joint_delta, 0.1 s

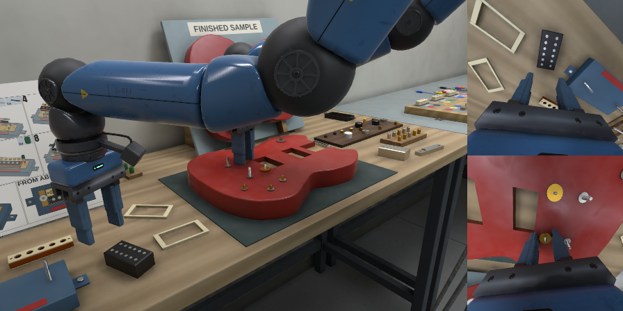R joints -28 35 51 0 -86 17, 568 47 61, 0 0 -100, -19 98 0, 29. L joints 24 24 68 0 -93 -9, 541 417 59, 0 0 -100, -24 97 0, 48. Torso joints 805. Base. Camera 58 587 340, 67 -66 -35, -72 -70 -5

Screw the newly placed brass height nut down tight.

R500501498501502225500
